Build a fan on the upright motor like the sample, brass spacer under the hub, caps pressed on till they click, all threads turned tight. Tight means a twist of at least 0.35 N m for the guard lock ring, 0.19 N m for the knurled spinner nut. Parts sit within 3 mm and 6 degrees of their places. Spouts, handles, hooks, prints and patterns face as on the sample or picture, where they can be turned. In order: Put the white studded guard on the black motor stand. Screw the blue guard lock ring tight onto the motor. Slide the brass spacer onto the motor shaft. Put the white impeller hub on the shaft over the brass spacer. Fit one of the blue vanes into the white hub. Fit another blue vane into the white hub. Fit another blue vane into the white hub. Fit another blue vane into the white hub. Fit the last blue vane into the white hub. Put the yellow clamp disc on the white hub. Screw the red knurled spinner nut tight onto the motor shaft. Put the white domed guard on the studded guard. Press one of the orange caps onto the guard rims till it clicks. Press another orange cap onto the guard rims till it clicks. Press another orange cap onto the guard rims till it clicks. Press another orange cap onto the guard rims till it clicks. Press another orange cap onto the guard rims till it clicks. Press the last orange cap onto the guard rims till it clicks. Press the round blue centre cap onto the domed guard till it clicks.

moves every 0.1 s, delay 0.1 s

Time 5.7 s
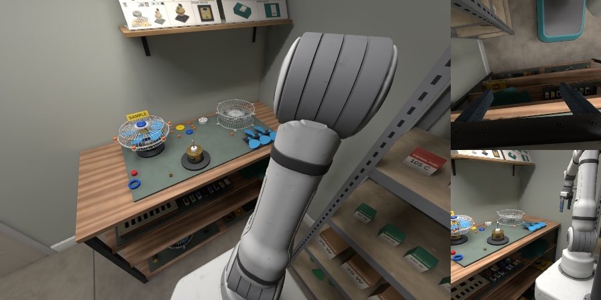C542 R567610374500600500412500453110e527518297

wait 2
B500500498
B500500496
B500500494
B500500490
B500500486
B500500484
B500500483
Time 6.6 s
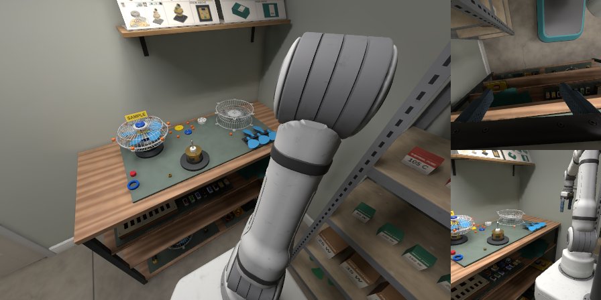C542 R567610374500600500412500453110e527518297

B501500481
B501500479
B500500477
B500500475
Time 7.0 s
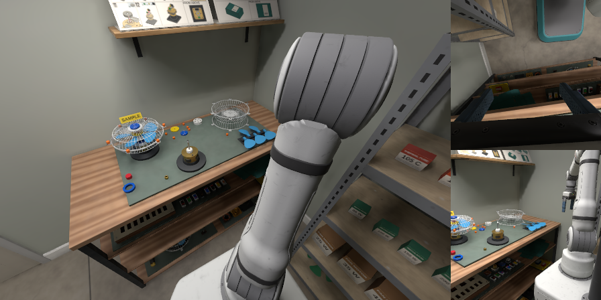C542 R567610374500600500412500453110e527518297

R501500499 B500499474
B500499473
R500500500 B500500472
B500499471
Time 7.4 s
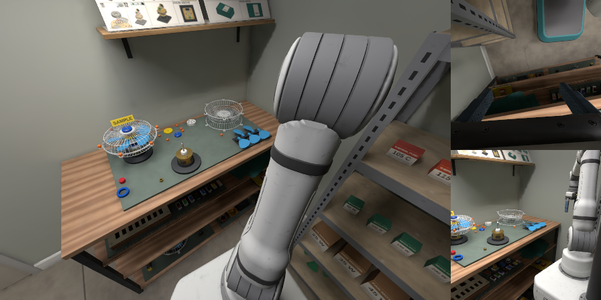C542 R568610374500600500412500453110e527518296

B501499471
B501499472
B500499472
B500499473
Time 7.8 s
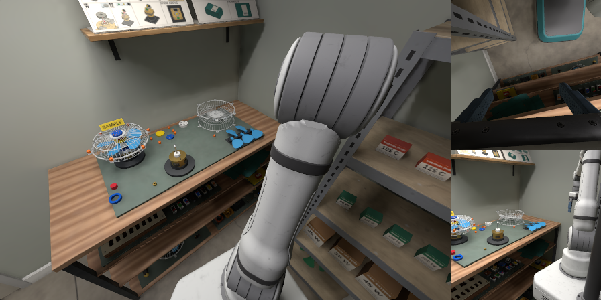C542 R567610374500600500412500453110e527518297

B500499473
B500499474
B500499475
B500499476
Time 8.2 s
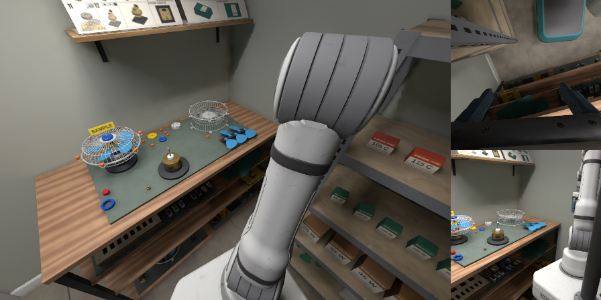C542 R567610374500600500412500453110e527518297

B500499477
B500499480
B500499482
B500499484
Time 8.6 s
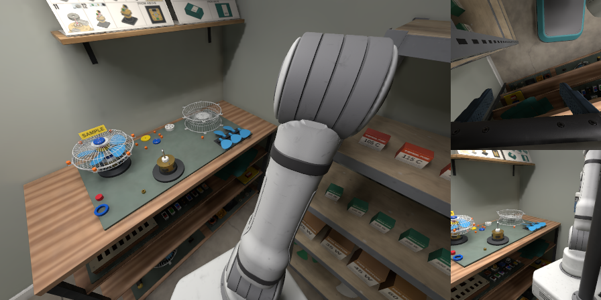C542 R567610374500600500412500453110e527518297

B500498486
B500498488
hold
hold
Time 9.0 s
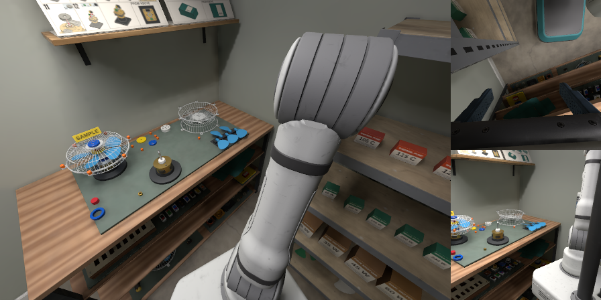C542 R567610374500600500412500453110e527518297

B500498494
B500498493
R500500500 B500498492
B500498491
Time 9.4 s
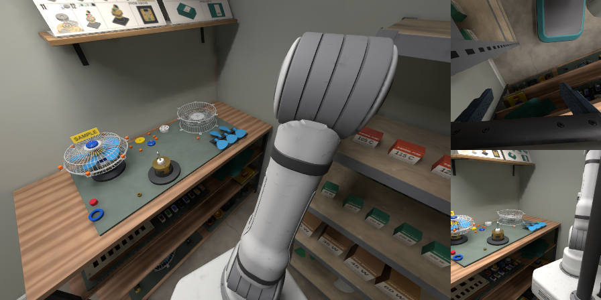C542 R567610374500600500412500453110e527518296

B500498489
B500498488
B501498487
B501498486
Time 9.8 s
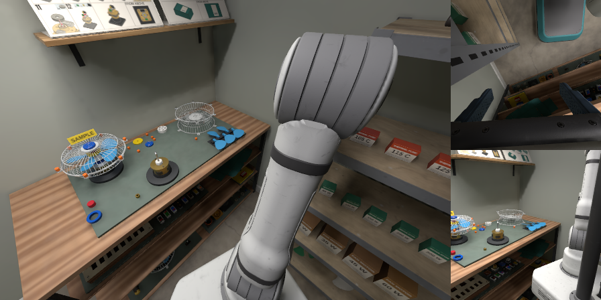C542 R567610374500600500412500453110e527518297

B501498486
B500497487
B500497488
B501497489
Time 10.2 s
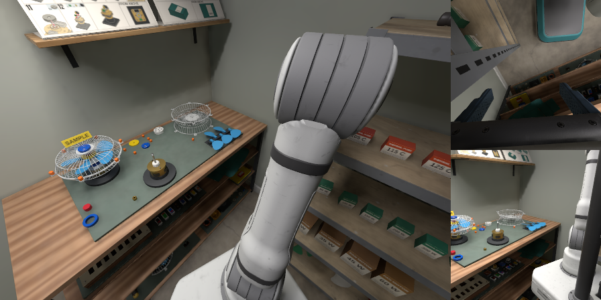C542 R567610374500600500412500453110e527518297

B501497490
hold
hold
hold
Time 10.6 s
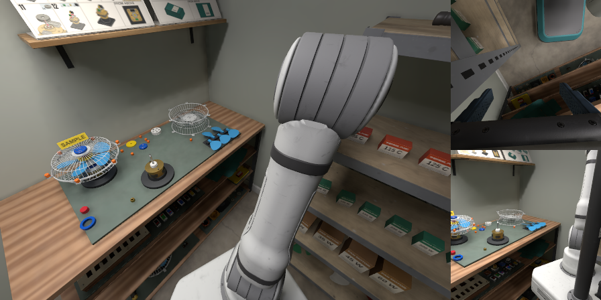C542 R567610374500600500412500453110e527518296

hold
hold
B500500500
hold
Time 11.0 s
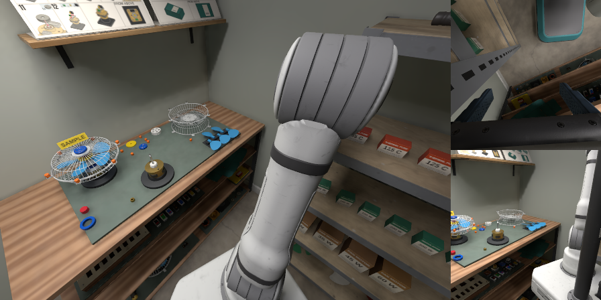C542 R567610374500600500412500453110e527518297

hold
hold
hold
hold
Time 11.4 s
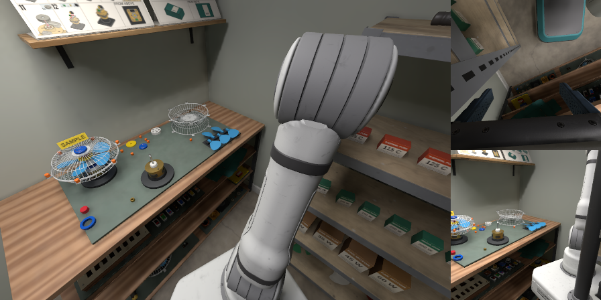C542 R567610374500600500412500453110e527518297

hold
hold
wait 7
R490500499
R478501499500499500500
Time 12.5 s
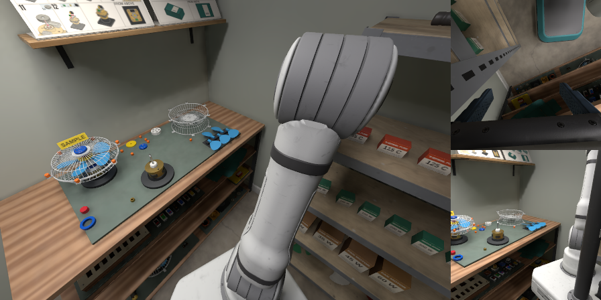C542 R567610374500600500412500453110e527518297

R463501498500498500500
R451502497500497500500
R442503497500497500500
R437503497500497500500
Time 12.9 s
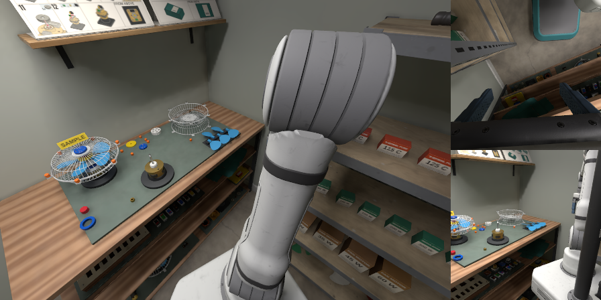C542 R550611373501600500413500450110e522517292

R435503497500497501500
R434503496500497501500
R434502496500497501500
R435503497500496501500
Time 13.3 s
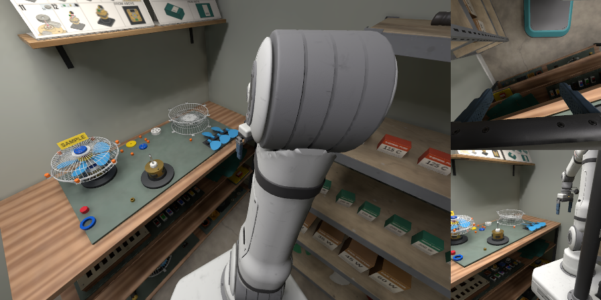C542 R522612372501600500416501446110e518516287

R435503497500496501500
R434503497500497501500
R434503497500497501500
R434503497500497501500
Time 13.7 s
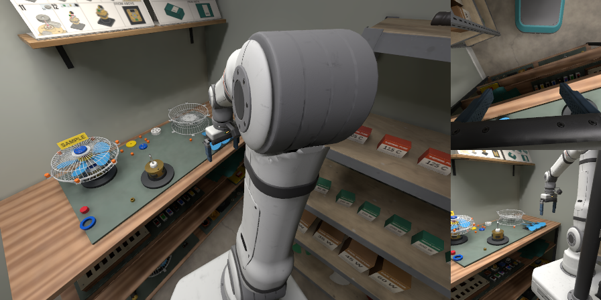C542 R494613370501600500418501442110e514516287

R434503497500497501500
R434503497500496501500
R434503497500496501500
R435503498500497501500
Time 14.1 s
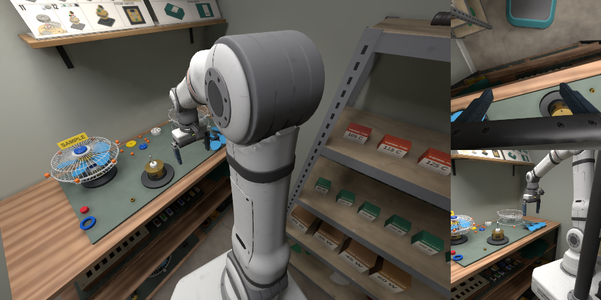C542 R466615369501600500422501438110e508518293

R440503498500497501500
R448502498
R461501498500498501500
R474501499
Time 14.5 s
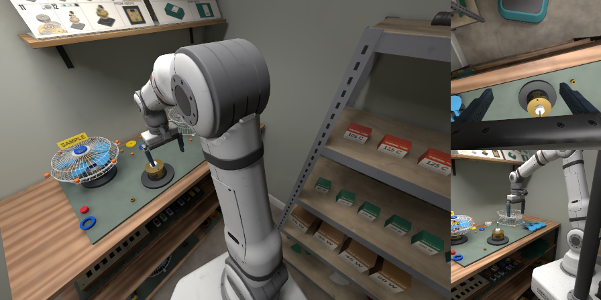C542 R442616367501600500424501435110e498521300

R487501500
hold
hold
hold
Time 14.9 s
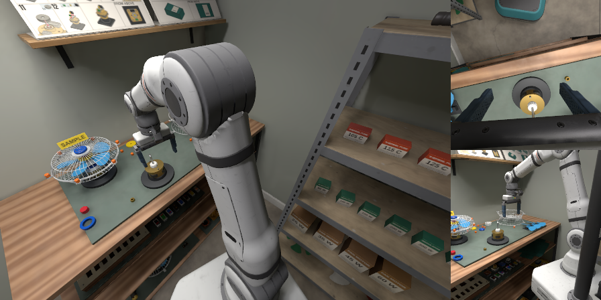C542 R437616367500600500424500435110e494522302

hold
hold
B507500494
B518500485
B528500474
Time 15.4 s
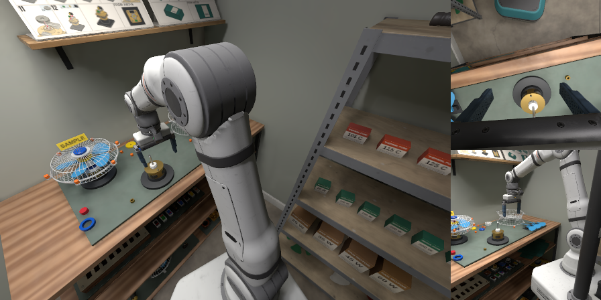C542 R437616368500600501424500435110e494522302

B535500466
R500499500 B537499460
B534499461
B526499468
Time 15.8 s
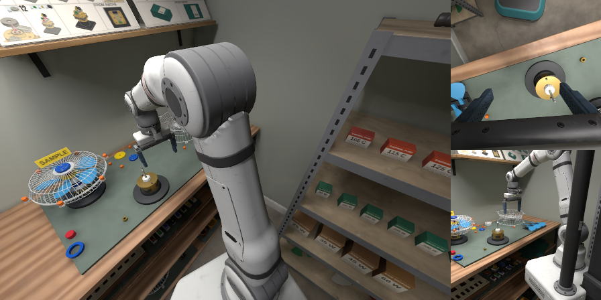C542 R438616368500600500424500435110e495522300

B514498481
R500499497 B507496499
B511496514
R500500500 B521496532
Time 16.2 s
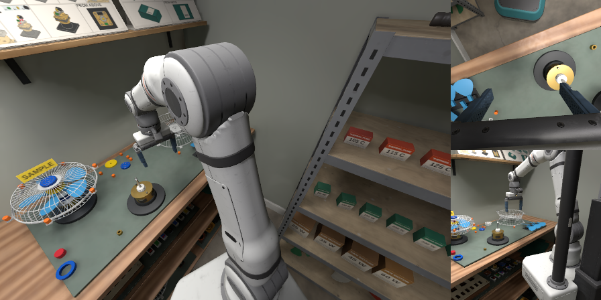C542 R437616368500600500424500435110e494522302

R498502503 B530497555
R498501501499499500500 B537499579
R499499498 B542502595
R499500499 B545504602
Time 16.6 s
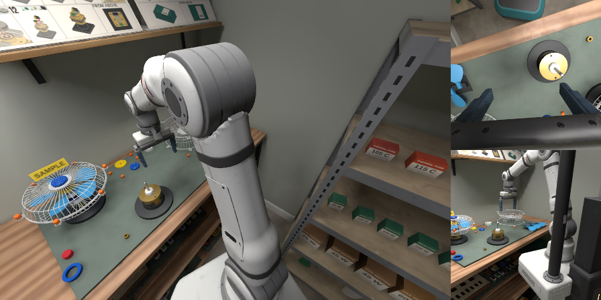C542 R437616367499600500425499434110e495522301

B544505601
R500500500 B539506593
B532508576
B522511549
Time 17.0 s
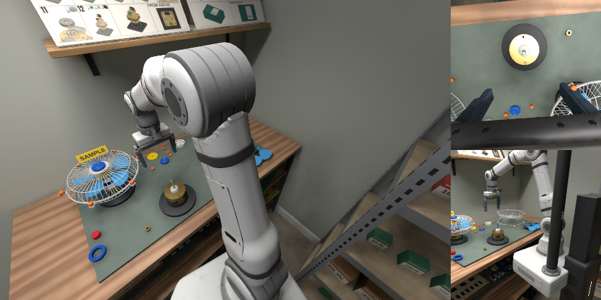C542 R437616367500600500425499434110e495522301

R501500500 B510512521
hold
R502499500
R501500501500501500500
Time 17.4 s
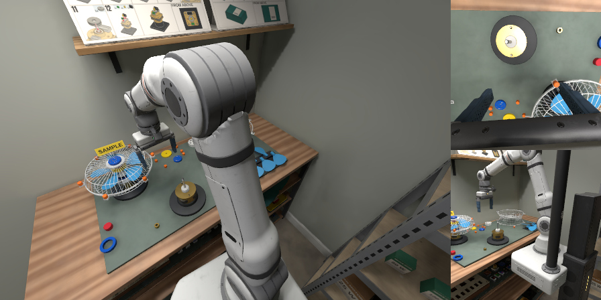C542 R437616367500600500425500434110e494522302

hold
hold
hold
hold
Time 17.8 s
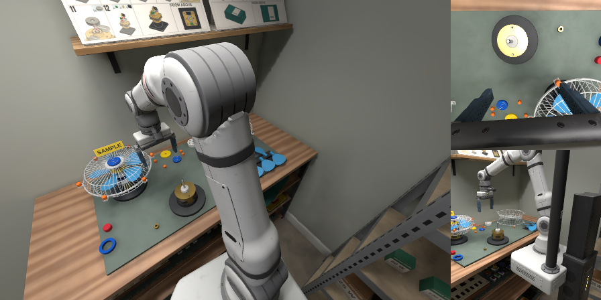C542 R438616367500600500424500435110e494522302

hold
R501504497500493500460 B500500500
R503509494500485500460
R505514490500476500460
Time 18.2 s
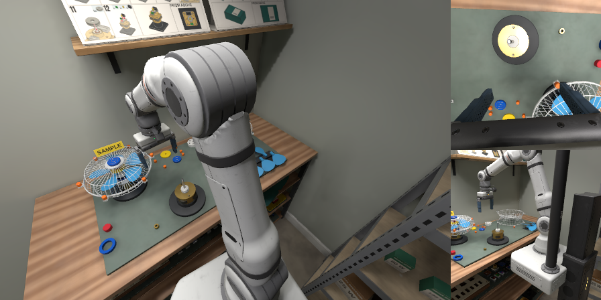C542 R438617367500600500429500429110e494522302

R507518486500468500460
R508521483500462500460
R508524483500459500461
R508525482500458500500
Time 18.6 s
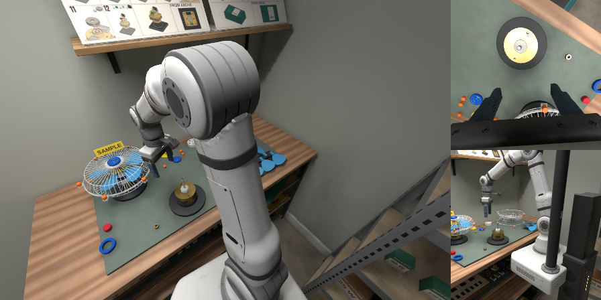C542 R441626361500600500471500404076e495521301

R509524482500458500500
R509524482500458500500
R508524483500459500500
R508522484500462500500
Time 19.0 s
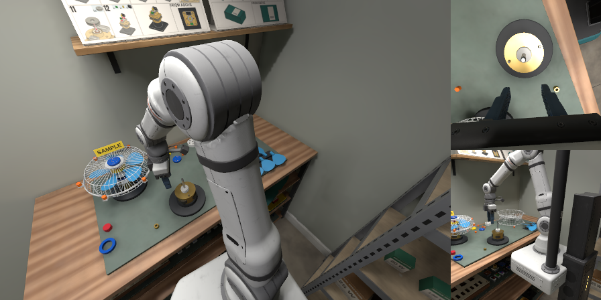C542 R444636353500600500532500405051e495521299

R507520485500466500500
R505515489500474500500
R503510493500483500500
R502504497500491500500
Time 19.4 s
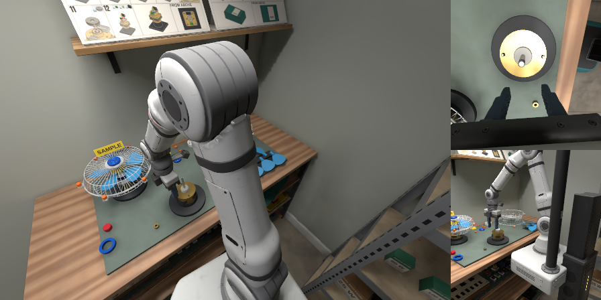C542 R447644348500600500570500429051e494521299

R501501499
hold
hold
R500508500
R500517500
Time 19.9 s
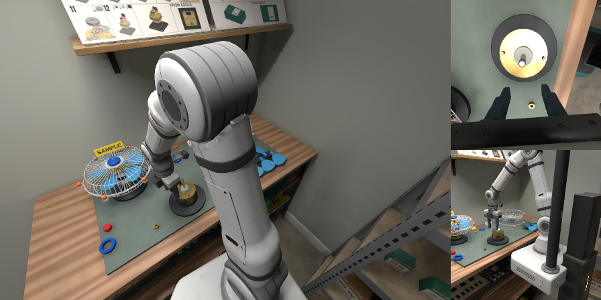C542 R447645347500600500574500432051e494521299

R500522500
R500522500
R501521500
R502518502
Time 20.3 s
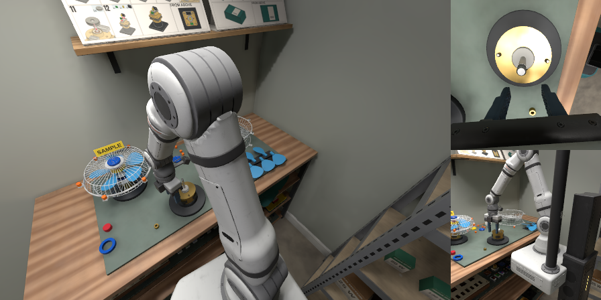C542 R447653347500600500574500432051e489524304

R504510504
R505503504
R504499504
R504499505
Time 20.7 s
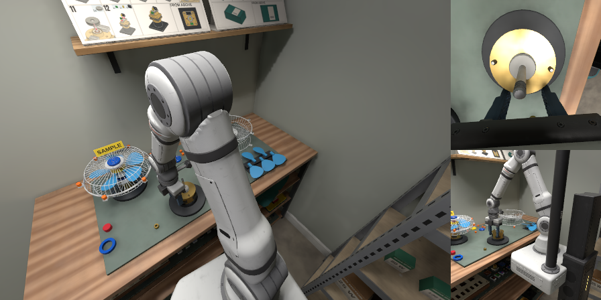C542 R449658348500600500573500432051e487525307

R505499506
R507499508
R508499509
R509499510
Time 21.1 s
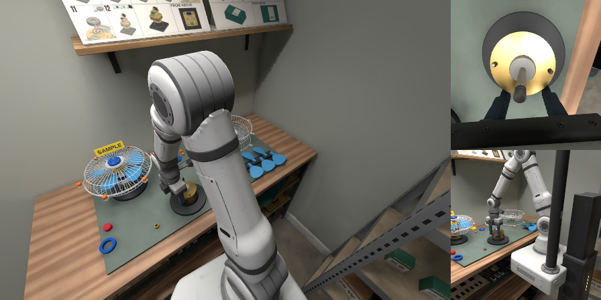C542 R450658350500600499573500432051e488525308

R509499510
R510499511
R510499511
R509499510
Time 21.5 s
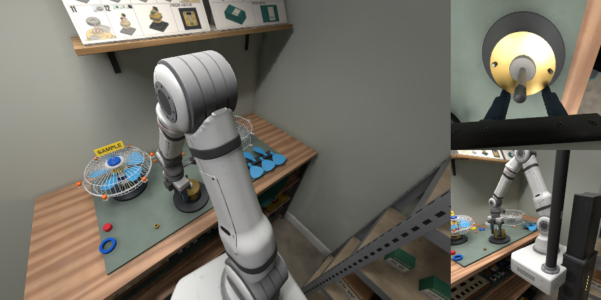C542 R453658353500600499574500432051e489526310

R509499510
R509499509
R506499507
hold
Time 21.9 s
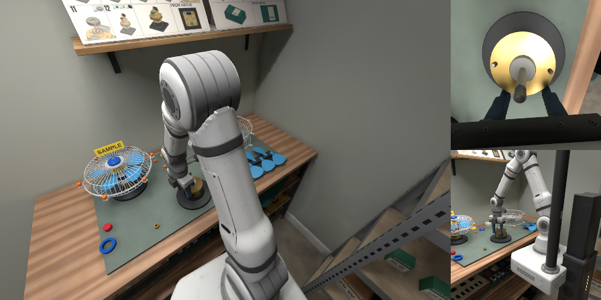C542 R456658357500600499573500432051e491526311

R502499502
hold
R501498501501500500507
R499495498
R496489495500501500500
